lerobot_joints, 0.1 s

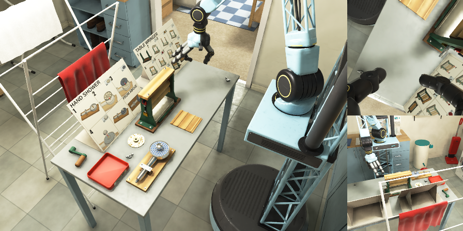R joints 45 25 34 121 -21 39 -26, 579 -150 259, 1 0 -100, 87 49 1, 58, tips 0 -47 174, 30 125 157, 0 34 161, -30 124 157. Torso joints 584. Camera 64 1009 1160, 34 -60 -73, -87 -49 0
{"j1.pos": 45.3, "j2.pos": 24.7, "j3.pos": 34.3, "j4.pos": 121.1, "j5.pos": -21.3, "j6.pos": 39.2, "j7.pos": -25.9, "grip.pos": 38, "thumb_x.pos": 0.0, "thumb_y.pos": -47.2, "thumb_z.pos": 173.7, "index_x.pos": 30.3, "index_y.pos": 125.1, "index_z.pos": 156.7, "middle_x.pos": 0.0, "middle_y.pos": 34.3, "middle_z.pos": 160.8, "ring_x.pos": -30.3, "ring_y.pos": 124.4, "ring_z.pos": 157.3, "t1.pos": 583.7}

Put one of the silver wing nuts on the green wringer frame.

{"j1.pos": 50.5, "j2.pos": 25.2, "j3.pos": 35.4, "j4.pos": 122.2, "j5.pos": -23.0, "j6.pos": 38.5, "j7.pos": -32.1, "grip.pos": 32, "thumb_x.pos": 0.0, "thumb_y.pos": -37.2, "thumb_z.pos": 160.0, "index_x.pos": 30.3, "index_y.pos": 125.0, "index_z.pos": 156.8, "middle_x.pos": 0.0, "middle_y.pos": 33.6, "middle_z.pos": 159.5, "ring_x.pos": -30.3, "ring_y.pos": 124.6, "ring_z.pos": 157.1, "t1.pos": 584.3}
